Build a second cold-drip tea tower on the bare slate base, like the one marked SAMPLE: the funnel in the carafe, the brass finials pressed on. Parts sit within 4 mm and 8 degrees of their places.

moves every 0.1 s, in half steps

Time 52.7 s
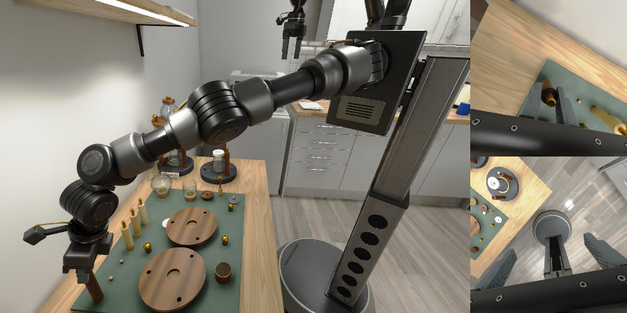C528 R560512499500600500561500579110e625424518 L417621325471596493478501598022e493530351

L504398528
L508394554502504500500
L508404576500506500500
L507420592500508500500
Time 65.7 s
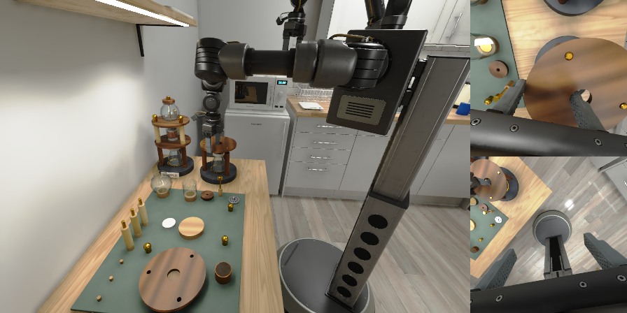C528 R560512499500600500561500579110e625424518 L479608468500600500539500592072e485512415

L500518500
L500510500
hold
hold
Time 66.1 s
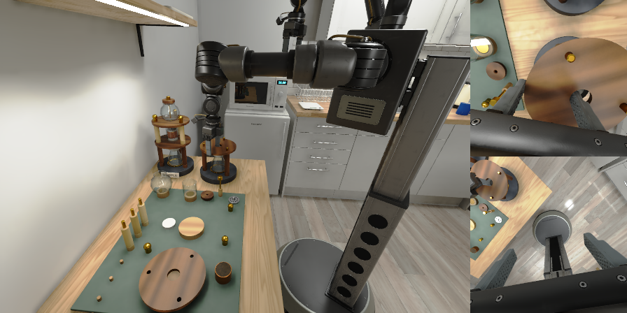C528 R561512499500600500561500579110e625424518 L479611468500600500539500592072e485514415

hold
L500500500500500500513
hold
L500498500
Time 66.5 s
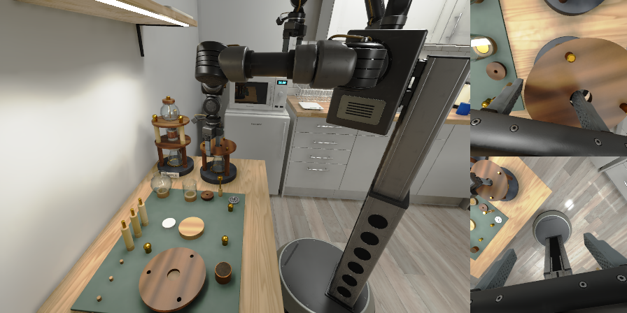C528 R560512499500600500561500579110e625424518 L479611468500600500539500592085e485514415

L500496500
L500480500
L498464494
L484446477
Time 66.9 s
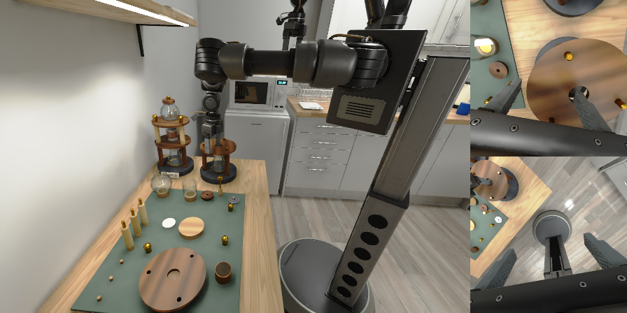C528 R560512499500600500561500579110e625424518 L478607468500600500539500592085e485511414

L468440452500498498492
L452452430
L445478412500498500500
L446512406500498500500e494498428
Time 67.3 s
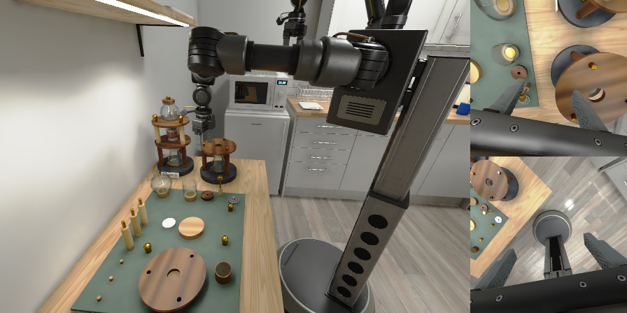C528 R561512499500600500561500579110e625424518 L469599454500600500538500593077e483506402

L449536408
L455558413498496500500
L460570421
L466576428
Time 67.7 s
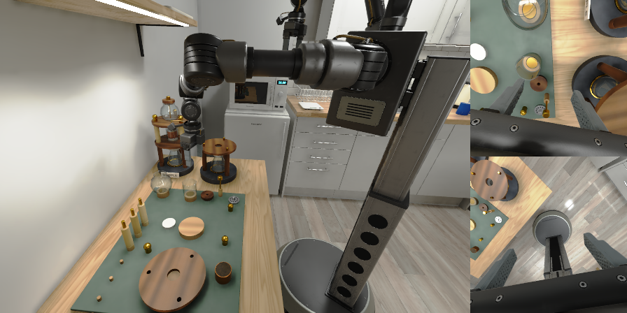C528 R561512499500600500561500579110e626424517 L461610438500600499536500593077e482510390

L473576434500498500500
L480562447
L487544463
L493522485
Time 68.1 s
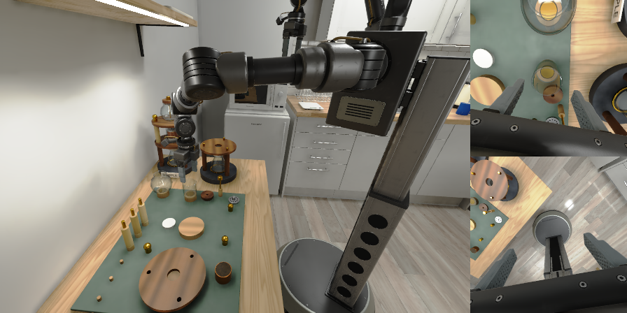C528 R560512499500600500561500579110e626424517 L457621429501600500536500593077e482517385

hold
hold
hold
hold
L502518498
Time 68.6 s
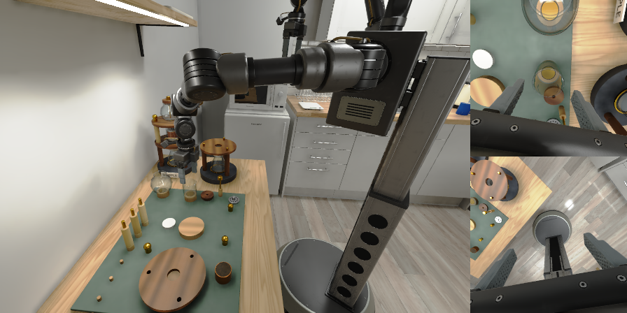C528 R561512499500600500561500579110e626424517 L457622429500600500535500594077e483518385

L502534498
L502546498
L500542502
L500534502
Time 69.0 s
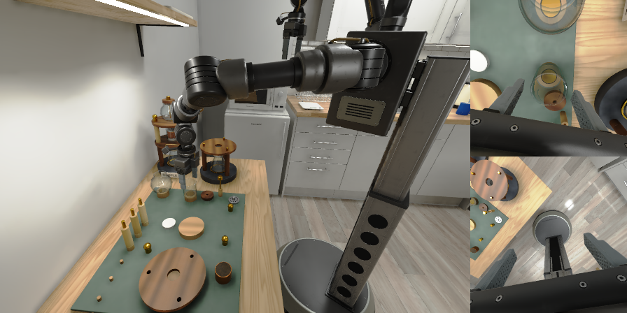C528 R560512499500600500561500579110e626424517 L457629428500600500535500594077e483523387

L500524502502500502477
L500514500
hold
hold
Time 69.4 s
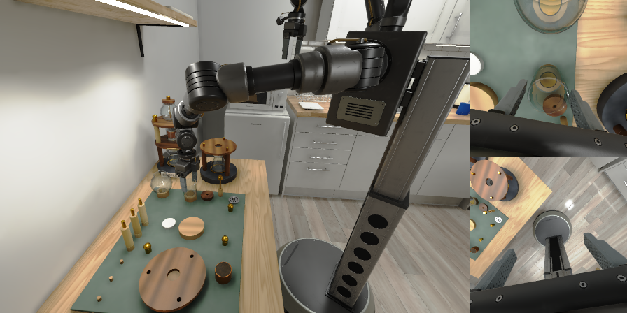C528 R561512499500600500561500579110e626424517 L457633428500600500535500594062e483525387

hold
hold
L500496500
L502480500500500500494
L500456500
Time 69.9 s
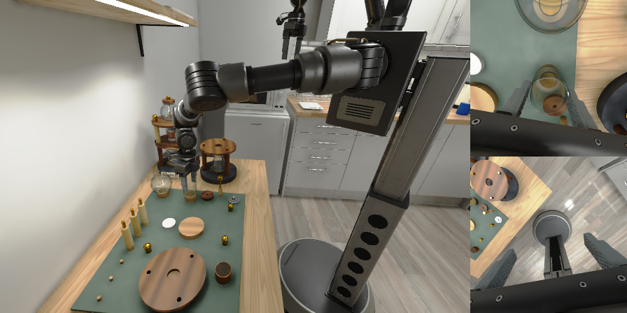C528 R560512499500600500561500579110e626424517 L457632428500600500535500594058e483524387

L500422502e495446484
L502396506
L512384519
L519388537498502498500
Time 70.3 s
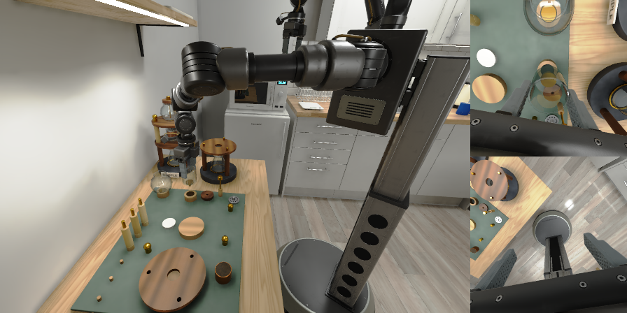C528 R560512499500600500561500579110e625424518 L458614430499600501535500594058e482513383

L525396556498504498500
L529400568500506498500
L536410575500506500500
L543420581500506500500e505446558
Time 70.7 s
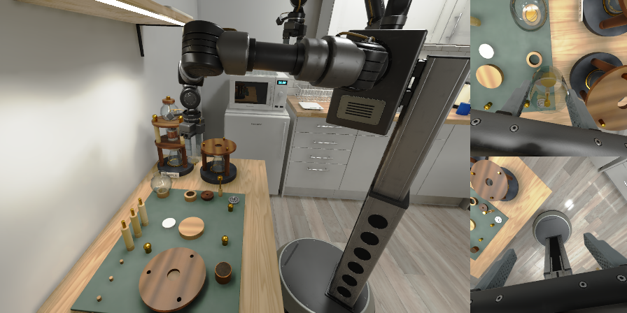C528 R560512499500600500561500579110e625424518 L463595441500600500538500592058e482503388

L551434588e508442576
L558448594500504500500e510452579
L562464599500504500500e513468587
L560482602500504498500
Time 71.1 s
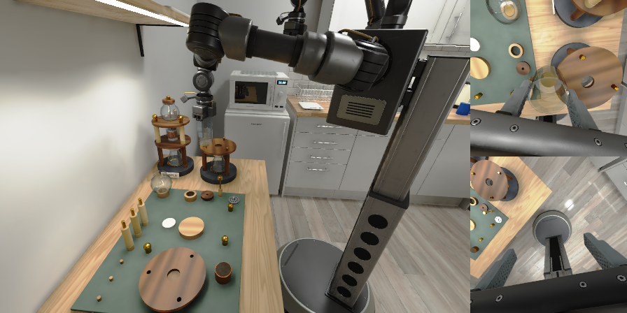C528 R561512499500600500561500579110e625424518 L473585459499600500541500591058e484494403

L554502602500504498500
L548518597500504500500
L536530575
L522528552
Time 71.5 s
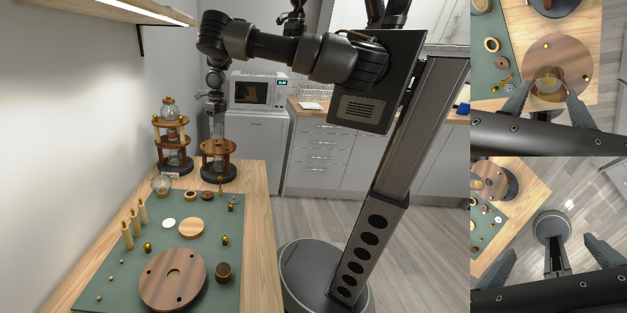C528 R560512499500600500561500579110e625424518 L482587477500600500543501590058e488496421

L510518525
hold
hold
L500500498
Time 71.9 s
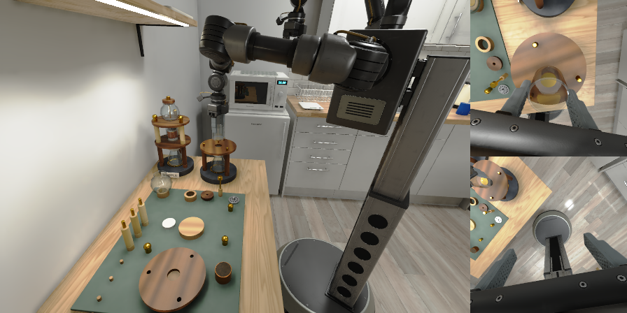C528 R560512499500600500561500579110e625424518 L483590480500600500543500590058e488498424

hold
L500504502
L502512502
L502518500
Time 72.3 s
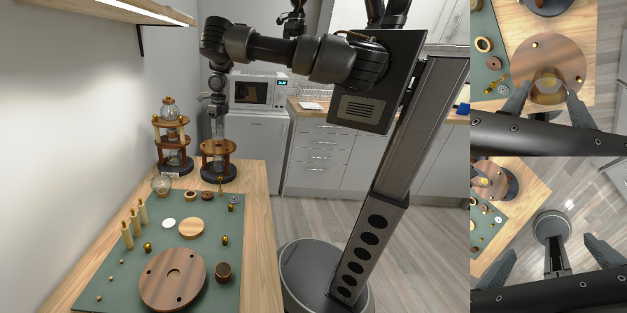C528 R561512499500600500561500579110e625424518 L484591480500600500543500590058e488499424

L500518498
L498514500
L500512500
L502514500
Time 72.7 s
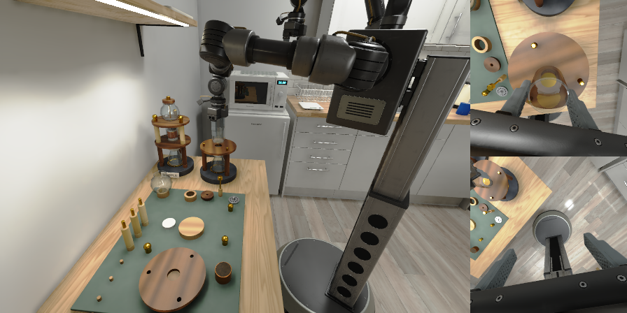C528 R560512499500600500561500579110e625424518 L483594480500600500543500590058e488501424

L502518500
L500522500
L500522500
L500516500
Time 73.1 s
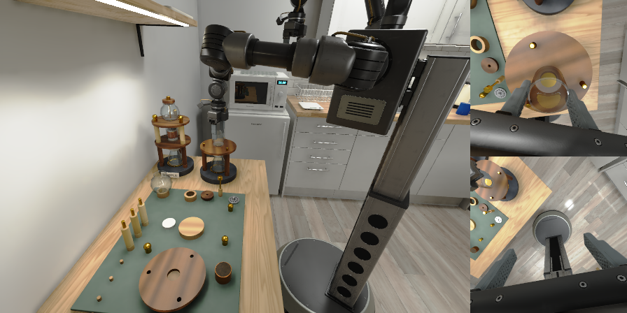C528 R560512499500600500561500579110e625424518 L484598480500600500543500590058e488503425

hold
hold
hold
hold
L500500500500500498513
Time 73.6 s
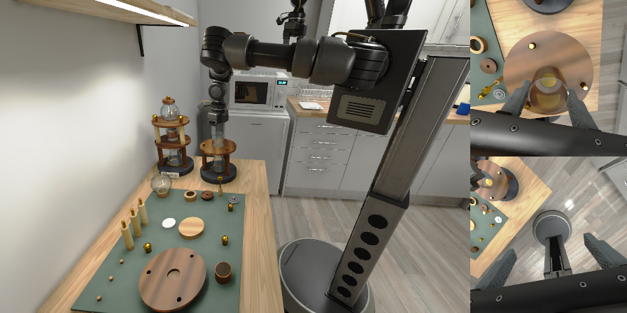C528 R561512499500600500561500579110e625424518 L484599480500600500543500590058e488504425

hold
hold
L500496500
L500478500
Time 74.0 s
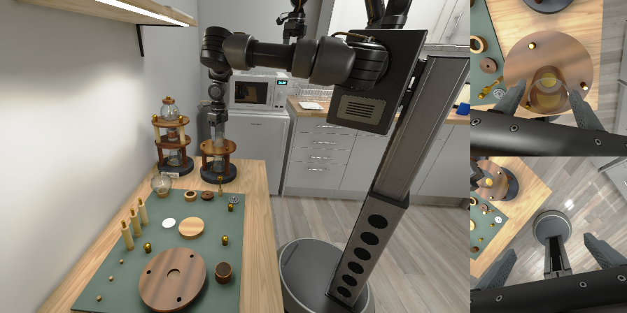C528 R561512499500600500561500579110e625424518 L484599480500600500543500590071e488504425

L500458498
L493440489
L482434475500502500495e495450468
L462442449500506500500
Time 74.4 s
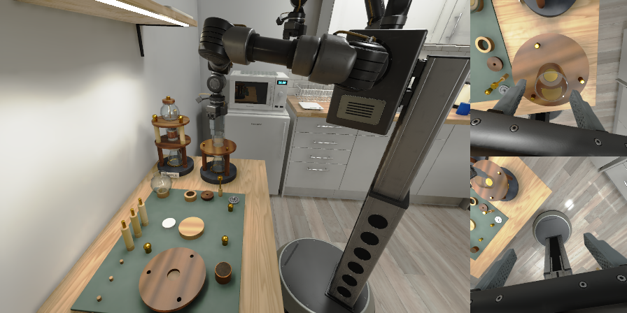C528 R561512499500600500561500579110e625424518 L482589478500600500543500590071e488498422

L448460426500508500500
L441486408500510500500
L440506404500510500500
L444528404500510500500
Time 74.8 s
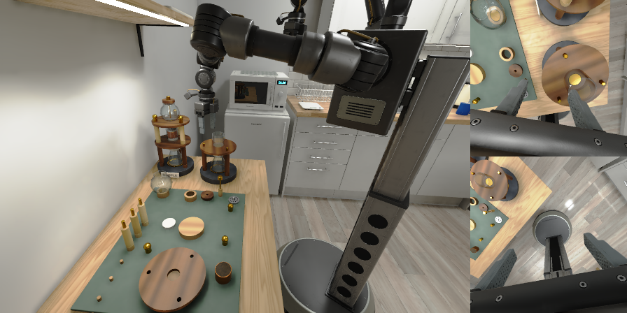C528 R561512499500600500561500579110e625424518 L472585463500600500549500587066e485494407

L449540408500510500500
L455554409498510500500
L459560413498510500500e493528442
L463568417500510500500e496528444
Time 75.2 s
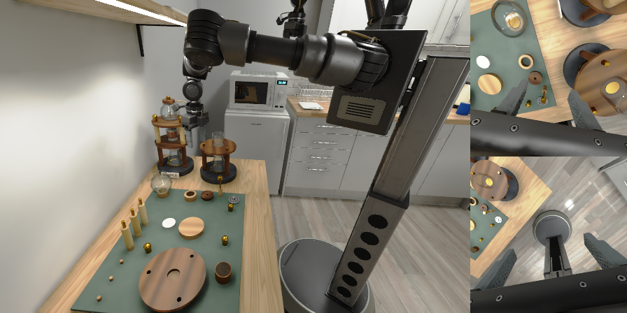C528 R561512499500600500561500579110e625424518 L463594445501600500554500584066e483499394

L465572418500510502500
L466576420500510502500
L466576420500510500500
L468574420500508500500e500556454
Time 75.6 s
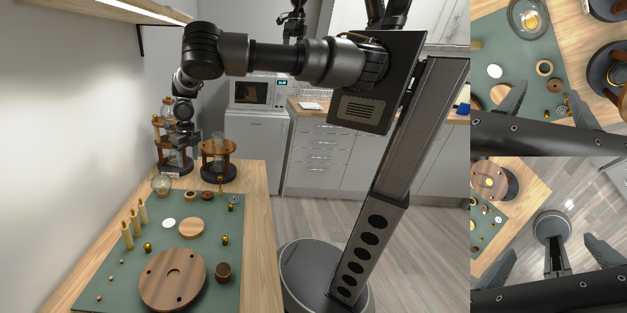C528 R560512499500600500561500579110e625424518 L456608430500600500560500580066e482506385

L467574418500510500500
L467570414500510502500
L467568412500510502500
L471564412500508502500e509544461
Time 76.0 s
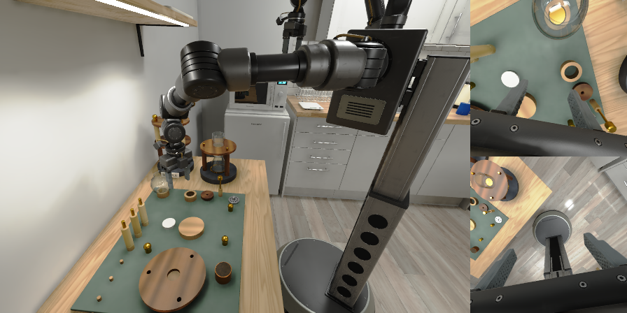C528 R560512499500600500561500579110e625424518 L450622414500600500565500576066e483516377

L473562410500510500500e513548461
L479560409500508500500e511544465
L483556413500508500500
L490546431
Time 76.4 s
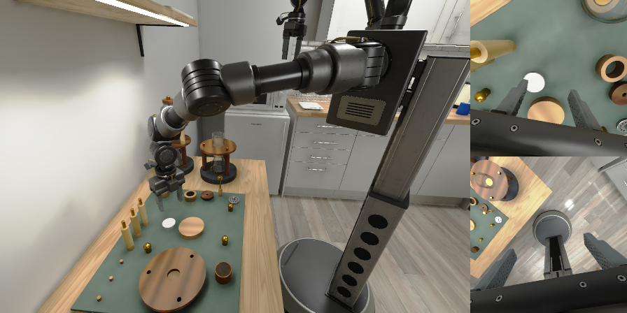C528 R560512499500600500561500579110e625424518 L445634397501600500569500572066e485524371

L494534452
L498516478
L499506492
hold
